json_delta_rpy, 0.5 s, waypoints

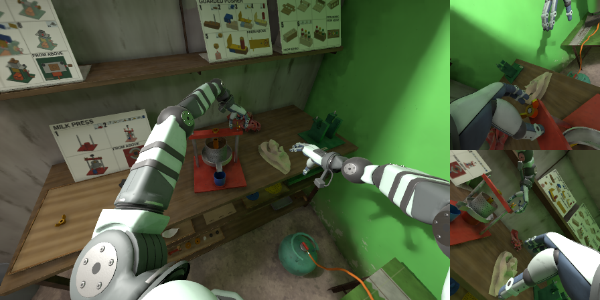R 626 84 245, 21 36 -91, 47 78 41, 81, tips 13 -10 103, 18 89 104, 3 90 105, -11 90 102. L 656 381 260, -9 -4 -100, -78 63 4, 53, tips 12 -7 104, 20 -71 106, 5 -72 105, -8 -34 55. Base. Head 37 44. Camera 123 52 705, 57 44 -69, 61 -80 0

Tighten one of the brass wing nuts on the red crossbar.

{"right": {"position": {"x": -1.2, "y": -0.1, "z": 0.8}, "thumb": {"thumb_x": 0.0, "thumb_y": 0.1, "thumb_z": 0.0}}, "left": {"position": {"x": 25.0, "y": 10.3, "z": 9.6}, "rotation": {"roll": 2.3, "pitch": -5.2, "yaw": 20.9}, "grip": 0.66, "thumb": {"thumb_x": -0.1, "thumb_y": 0.8, "thumb_z": 0.0}, "index": {"index_x": 0.0, "index_y": -0.6, "index_z": 0.0}, "middle": {"middle_x": -0.1, "middle_y": -0.3, "middle_z": -0.2}, "ring": {"ring_x": 0.0, "ring_y": 0.0, "ring_z": 0.1}}, "base": {"forward": 0.1, "left": 0.0, "turn_left": 0.0}}
